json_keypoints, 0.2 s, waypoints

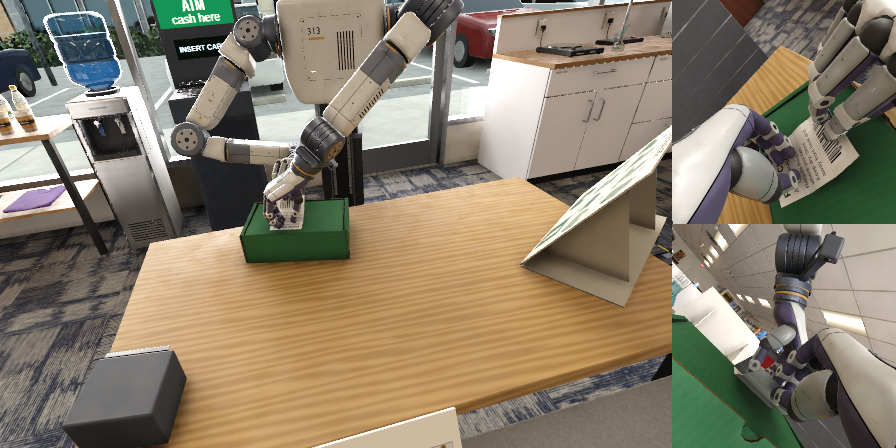R 401 -126 117, 82 -20 -54, 57 13 81, 0, tips 15 40 124, 21 52 125, 3 50 126, -12 46 120, -27 49 110. L 473 -129 96, -2 0 -100, 1 100 -1, 13, tips 16 -32 124, 21 -60 125, 4 -60 125, -13 -62 122, -28 -63 110. Base. Camera 1212 26 528, -85 -4 -53, -1 100 -7
{"right": {"points": [303.1, -102.1, 182.6, 395.4, -127.0, 109.4, 406.8, -124.3, 125.5], "thumb": [15.0, 39.7, 123.6], "index": [21.2, 51.7, 125.0], "middle": [3.0, 49.5, 125.6], "ring": [-12.0, 46.3, 120.2], "little": [-27.2, 49.4, 109.6]}, "left": {"points": [475.8, -128.8, 215.6, 473.2, -113.1, 95.5, 472.7, -145.8, 95.7], "thumb": [15.9, -32.3, 124.4], "index": [20.7, -59.8, 125.4], "middle": [4.2, -60.1, 124.8], "ring": [-12.6, -61.8, 121.8], "little": [-28.0, -63.2, 109.5]}, "base": [0.0, 0.0, 0.000]}

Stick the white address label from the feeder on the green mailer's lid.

{"right": {"points": [303.8, -102.5, 182.8, 396.0, -127.2, 109.3, 407.4, -124.5, 125.5], "thumb": [15.0, 36.7, 123.6], "index": [21.2, 54.7, 125.0], "middle": [3.0, 52.5, 125.6], "ring": [-12.0, 50.3, 120.2], "little": [-27.2, 53.4, 109.6]}, "left": {"points": [475.5, -128.1, 207.5, 472.8, -111.5, 87.5, 472.2, -145.4, 87.6], "thumb": [13.9, -33.4, 124.3], "index": [20.8, -61.4, 126.0], "middle": [4.1, -62.0, 125.7], "ring": [-12.6, -61.7, 121.8]}, "base": [0.1, -0.2, 0.000]}
